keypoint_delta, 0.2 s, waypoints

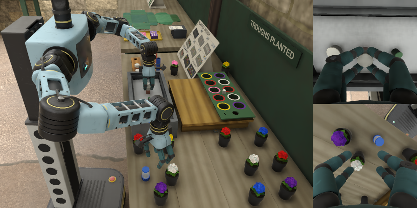R 22 710 656, 0 100 0, -61 -1 80, 48, tips 19 -33 131, 19 32 131, -19 32 131, -19 -32 131. L -27 757 1205, -1 100 0, 14 0 -99, 6, tips 18 12 130, 19 -10 130, -19 -10 130, -19 11 130. Base. Camera 862, 1 59 81, 100 -2 0

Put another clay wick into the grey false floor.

R500500500503500496497500503t500500500i500501501m500501501r500499501 L498520499502501509504501497t500494498i500510495m500511495r500487494 B499500500
